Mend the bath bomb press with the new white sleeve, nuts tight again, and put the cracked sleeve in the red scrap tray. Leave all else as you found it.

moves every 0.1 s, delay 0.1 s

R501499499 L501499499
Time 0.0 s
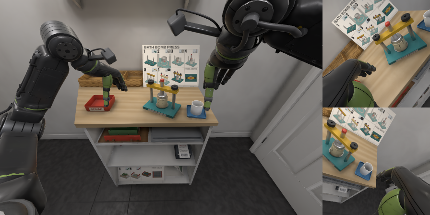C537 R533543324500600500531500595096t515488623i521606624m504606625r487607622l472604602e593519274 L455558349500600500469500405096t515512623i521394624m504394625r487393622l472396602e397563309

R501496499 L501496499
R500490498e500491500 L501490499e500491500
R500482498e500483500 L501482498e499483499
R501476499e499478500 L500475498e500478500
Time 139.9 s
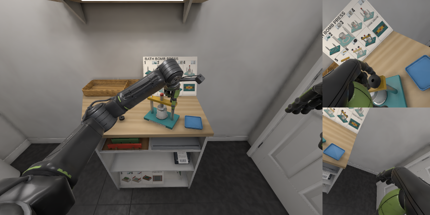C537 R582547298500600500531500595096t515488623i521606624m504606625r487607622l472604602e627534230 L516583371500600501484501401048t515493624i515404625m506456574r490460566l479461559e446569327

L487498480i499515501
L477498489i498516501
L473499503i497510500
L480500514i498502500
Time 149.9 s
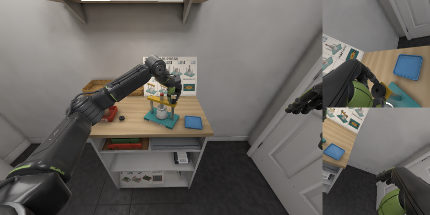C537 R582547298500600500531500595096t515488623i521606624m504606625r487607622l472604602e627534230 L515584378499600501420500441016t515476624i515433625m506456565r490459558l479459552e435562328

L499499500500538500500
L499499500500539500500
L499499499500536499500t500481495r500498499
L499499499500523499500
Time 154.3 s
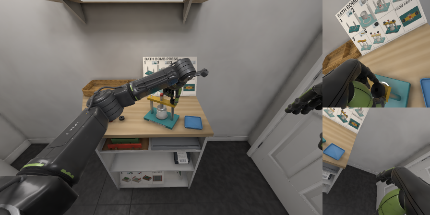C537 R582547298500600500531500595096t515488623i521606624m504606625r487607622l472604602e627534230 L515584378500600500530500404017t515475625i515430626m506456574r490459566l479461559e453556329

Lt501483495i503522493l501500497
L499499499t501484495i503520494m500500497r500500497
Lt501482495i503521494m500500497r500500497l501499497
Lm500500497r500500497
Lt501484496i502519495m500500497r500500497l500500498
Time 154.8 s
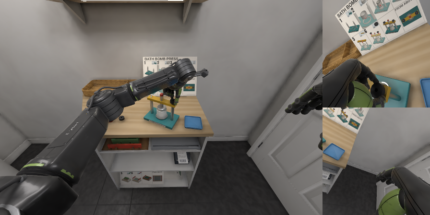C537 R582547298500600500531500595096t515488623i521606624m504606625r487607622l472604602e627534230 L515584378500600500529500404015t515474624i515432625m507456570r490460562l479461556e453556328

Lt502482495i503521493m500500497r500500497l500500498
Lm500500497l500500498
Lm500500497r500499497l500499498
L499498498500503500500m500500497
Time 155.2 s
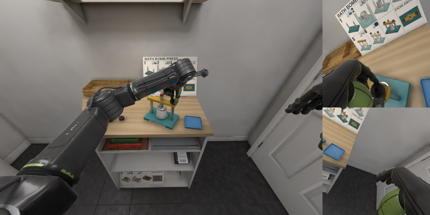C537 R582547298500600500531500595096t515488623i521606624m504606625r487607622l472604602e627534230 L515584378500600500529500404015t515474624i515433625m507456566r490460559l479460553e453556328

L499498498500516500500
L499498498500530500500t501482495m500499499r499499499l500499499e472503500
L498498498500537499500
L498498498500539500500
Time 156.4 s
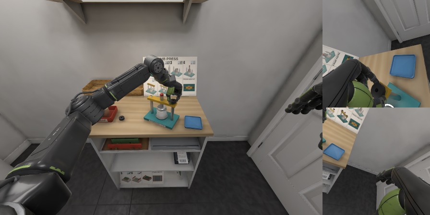C537 R582547298500600500531500595096t515488623i521606624m504606625r487607622l472604602e627534230 L515584378499600500412499452016t517475624i515433625m507455563r490458556l478459551e436561328

L499498500500539500500
L499498500501536500500
L499498500501523499500
L499498500500509499500t497481495i502519494r500499499
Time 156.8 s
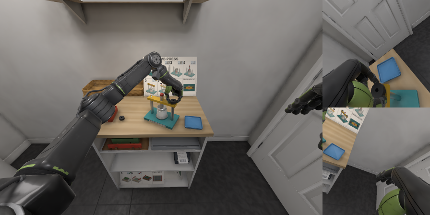C537 R582547298500600500531500595096t515488623i521606624m504606625r487607622l472604602e627534230 L515584378499600500400499506016t518475624i516433625m507455563r490458556l478459551e446559329

hold
hold
Lt498485496i503515496
Lt499495499i501505499
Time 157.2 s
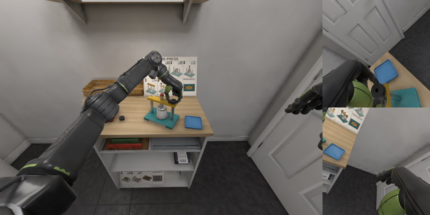C537 R582547298500600500531500595096t515488623i521606624m504606625r487607622l472604602e627534230 L515584378500600500401500514016t518475624i515433625m507455563r490457556l478458551e449559329

Lt500501500i500499500
Lt500503500i499497500
Lt500505500i500495500
Lt498514500i500485500m500501505r500502504l500501504
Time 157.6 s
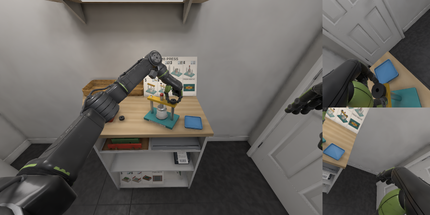C537 R582547298500600500531500595096t515488623i521606624m504606625r487607622l472604602e627534230 L515584378500600500401500514020t518478624i515431625m507455563r490457556l478458551e449558329

Lt497512500i500487500m500500506r500501503l500501503
Lt498507500i500492500m500500506r500501507l501502506
Lm500500506r500501505l500500503
Lt499500500r500500502l500500503
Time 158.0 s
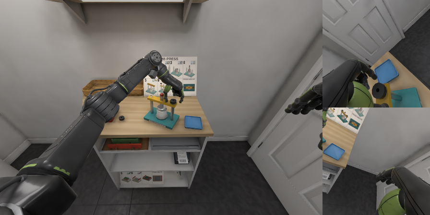C537 R582547298500600500531500595096t515488623i521606624m504606625r487607622l472604602e627534230 L515584378500600500401500514038t516490624i515417625m507455570r490459562l479460556e449558329

L499499499500497500500m500501503r500500502l500500502
L499499499500480500500r500500502
L499500500500463500500e467509498
L498500499500454500500r500500502l501500501
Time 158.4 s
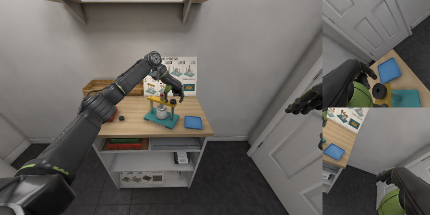C537 R582547298500600500531500595096t515488623i521606624m504606625r487607622l472604602e627534230 L515584378500600500400500494038t515490624i515417625m507456574r490459565l478460559e445560329

L499499498500452500500
L500499498500451499500e492506499
L500499499500450499500l500501500
L500499499500448499500
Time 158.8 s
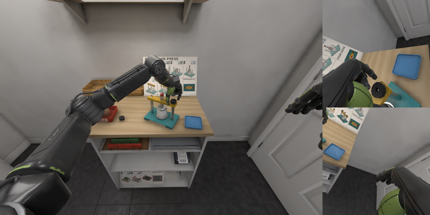C537 R582547298500600500531500595096t515488623i521606624m504606625r487607622l472604602e627533230 L515584378500600500428500430038t515490624i515417625m507457574r490459566l479460559e435561328

L500498499500447500500
L500499499500446500500e533486504
L500499500500446500500
L499498500500456501500
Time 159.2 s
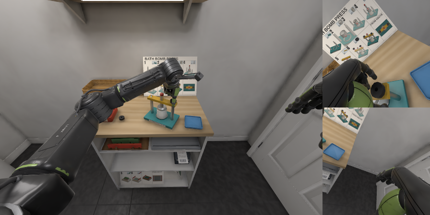C537 R582547298500600500531500595096t515488623i521606624m504606625r487607622l472604602e627534230 L515584378501600500499500400038t515490624i515417625m507457574r490460566l479461559e443559329

L499499499500476501500
hold
hold
hold
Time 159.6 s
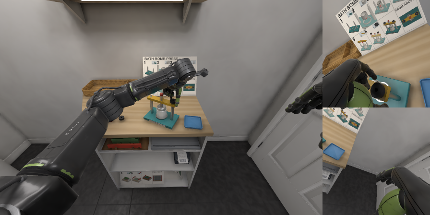C537 R582547298500600500531500595096t515488623i521606624m504606625r487607622l472604602e627534230 L515584378500600501530501404038t515490624i515417625m507457574r490460566l479461559e452557329

hold
hold
hold
L499499499
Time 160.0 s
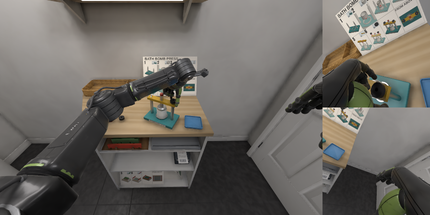C537 R582547298500600500531500595096t515488623i521606624m504606625r487607622l472604602e627534230 L515584378500600501529501404038t515490624i515417625m507457574r490460566l479461559e453557329

hold
L499499499
hold
Lt500496500i500505500
Lt500488500i500512500
Li500512500
L498499500t500490500i500512500
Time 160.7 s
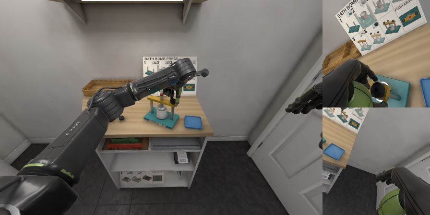C537 R582547298500600500531500595096t515488623i521606624m504606625r487607622l472604602e627534230 L515584378500600501529501404026t515483625i515425626m507457574r490460566l479461559e453557329

Lt500491500i500508500
Lt500490500i500501500
Lt500498499i501506498
Lt501492497i502514496m500500498r500500497l500499498
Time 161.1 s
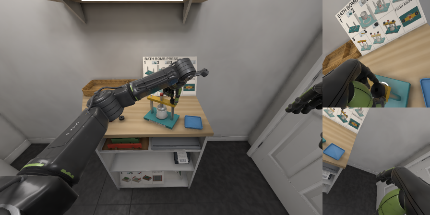C537 R582547298500600500531500595096t515488623i521606624m504606625r487607622l472604602e627534230 L515584378500600501529501404016t515475625i515430626m507457574r490460566l479461559e453557329

Lt501485495i503522494m500500497l501500497
L499499499t502483495i503521494m500500497r500500497l501499497
Lt501481495i503521494m500500497r500500497l501499498
Lm500500497r500500497l501499498
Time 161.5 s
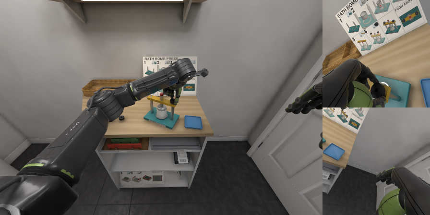C537 R582547298500600500531500595096t515488623i521606624m504606625r487607622l472604602e627534230 L515584379500600501529501404015t516475624i515433625m507456571r490460563l479460556e453557328

Lm500500497r500500497l500500498
Lm500500497r500500497l500500498
L499499498
Lm500500497r500499497l500499498
L499499498499502500500
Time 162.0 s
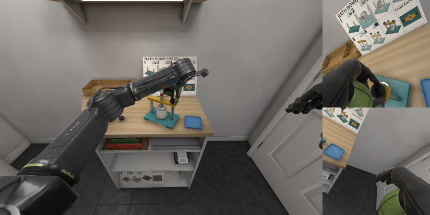C537 R582547298500600500531500595096t515488623i521606624m504606625r487607622l472604602e627534230 L515584379500600501529501404015t516475624i515433626m507456566r490460559l479460553e453557328

L499499498499514500500
L499499498500529500500i503521493m500499498r499499499l500499499
L499499498500537499500e470504500
L498499498500539499500
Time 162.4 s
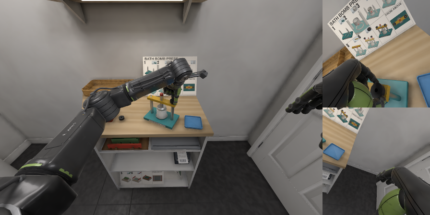C537 R582547298500600500531500595096t515488623i521606624m504606625r487607622l472604602e627534230 L515584378499600500509500400015t516475624i515433626m507456564r490459557l478459552e448558329

L498499499500540500500r500499499
L498499499500539500500
L499499499499539499500
L499499499499539499500
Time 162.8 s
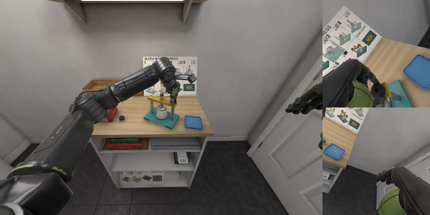C537 R582547298500600500531500595096t515488623i521606624m504606625r487607622l472604602e627534230 L515584378499600500453500411016t517475624i515433625m507455563r490458556l478458551e437560328

L499499499500539499500
L499499499500539499500t497481495
L500499499500539500500
L500499499501538500500t494482495
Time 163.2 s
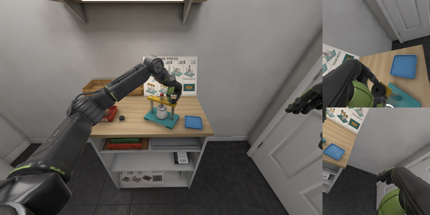C537 R582547298500600500531500595096t515488623i521606624m504606625r487607622l472604602e627534230 L515584378500600500413500451015t520475624i515433625m507455563r490457556l478458551e436562328

L499499499500500500500
Lt492482495
hold
hold
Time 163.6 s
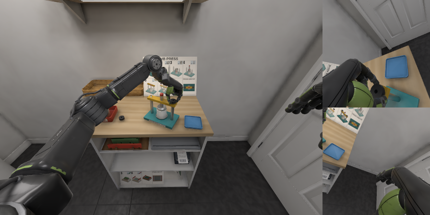C537 R582547298500600500531500595096t515488623i521606624m504606625r487607622l472604602e627534231 L516584378500600499406499465015t518475624i515435625m507455563r490457556l478458551e438562328

hold
L499499500500500500500
hold
hold
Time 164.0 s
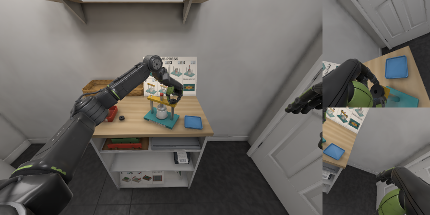C537 R582547298500600500531500595096t515488623i521606624m504606625r487607622l472604602e627534231 L516584378500600498406499465015t517476624i515436625m507455563r490457556l478458551e438562328

hold
hold
L499499499500500500500
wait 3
L499499499500500500500
hold
Lt496481494
hold
L499499500t497485496i502513496
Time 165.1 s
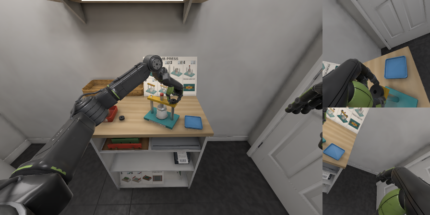C537 R582547298500600500531500595096t515488623i521606624m504606625r487607622l472604602e627534230 L516584377500600498406499465015t515475624i515436625m507455563r490457556l478458551e438562328

L498499502501500500500t499495499i501505499
L497498504502499500500t500501500i500499500
Lt500503500i500497500
Lt499504500i500495500
L498499501t499514500i500483500m500501505r500500503l501502502
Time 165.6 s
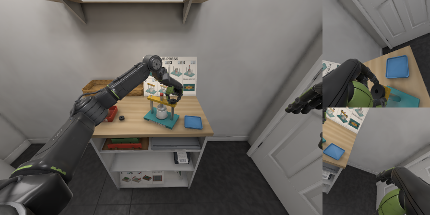C537 R582547298500600500531500595096t515488623i521606624m504606625r487607622l472604602e627534230 L516584378500600499407500464019t516479624i515433625m507455563r490457556l478458551e438562328

Lt499514500i500484500m500502507r500501504l500501503
Lt499507500i500490500m499501508r500502507l501502506
Lm499500506r500501504
L499499499m500499504r500500503l500500503
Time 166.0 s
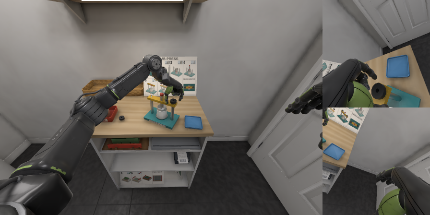C537 R582547298500600500531500595096t515488623i521606624m504606625r487607622l472604602e627534230 L516584378500600499407500464038t515491625i515417625m506457571r490459562l479460556e438562328

L499499499500497500500t500499500r500500502l500500502
L499499499501479500500m500500501r500500502
L499500499501460500500r500500502
L499499498501452500500m500500501l500500501
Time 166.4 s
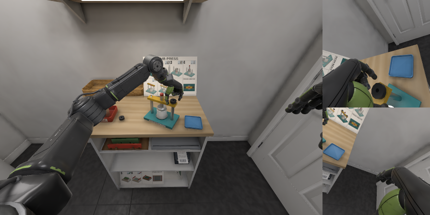C537 R582547298500600500531500595096t515488623i521606624m504606625r487607622l472604602e627534230 L515584378500600500416500445038t515490625i515417625m506457574r490459565l479461559e436562328

L500498499501450500500r500501501
L501499499501449499500
L500499500500449499500
L500499500500450500500e538489503
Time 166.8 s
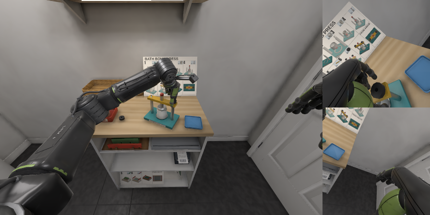C537 R582547298500600500531500595096t515488623i521606624m504606625r487607622l472604602e627534230 L515584378500600501476501403038t515490625i515417625m506456574r490460566l478461559e439561328

L500499499500453501500
L499498498500470500500
L499498498500489500500
hold
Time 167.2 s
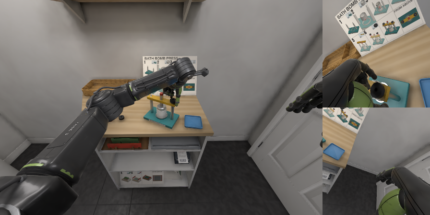C537 R582546298500600500531500595096t515488623i521606624m504606625r487607622l472604602e626533230 L515583378500600501529501404038t515490625i515417625m506456574r490460566l478461559e452557329

hold
hold
hold
L499499500t500489500i500512500
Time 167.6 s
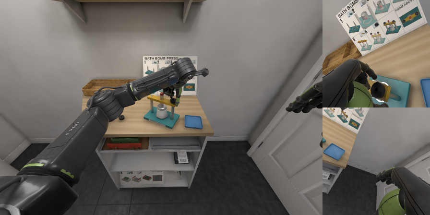C537 R582546298500600500531500595096t515488623i521606624m504606625r487607622l472604602e627533230 L516583378500600501529501404038t515490625i515417625m506456574r490460566l478461559e453556329

L498499501
Lt500489500i500512500
Lt500490500i500512500
L498499499t500490500i500505500
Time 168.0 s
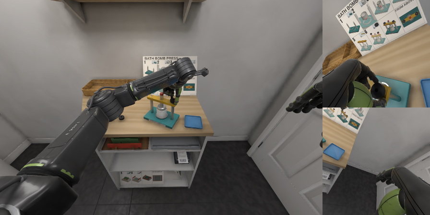C537 R582546298500600500531500595096t515488623i521606624m504606625r487607622l472604602e627533230 L515583379500600501529501404019t515478625i515430626m507456574r490460566l478461559e453556329

Lt500500499
Lt500494498i501509498m500500499r500500499l501500499
L498500499500502500500t501486496i503517495m500500497r500500497l501500497
L498500499500515500500t501480495i503521493
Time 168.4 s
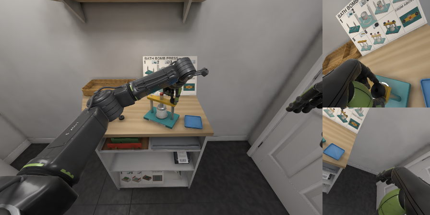C537 R582546298500600500531500595096t515488623i521606624m504606625r487607622l472604602e627533230 L515583379500600501529501404017t515476624i515433626m507456574r490460565l479461559e453556329

L499499498500530500500m500500497r500500497l501500497
L499499498500538500500t499480494i503520493m500500497r500500497
L499499498500537500500t497480494m500500497l500500498e472505498
L499499499500491500500t494481494m500500497r500500497l500500498
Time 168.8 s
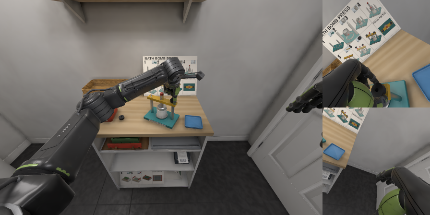C537 R582546298500600500531500595096t515488623i521606624m504606625r487607622l472604602e627533230 L515583379499600501486501401015t521474624i515433625m507456570r490460561l479461555e444559329

hold
Lt494482495i503521493m500500497r500499497l500499498
hold
Lt500482495m500500497l500499498
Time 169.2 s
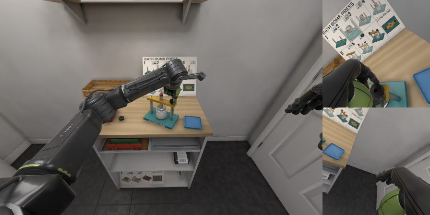C537 R582548298500600500531500595096t515488623i521606624m504606625r487607622l472604602e626534230 L515584379499600501501501400014t515474624i516433625m507456566r490460558l479460553e445559329

Lt499487497i501515496
L497499500500500500500t499496499i500504499m500500501l500500501
Lt499501500i500499500r500500501
L496499499t499503500i500497500
Lt499505500i500495500m500500501
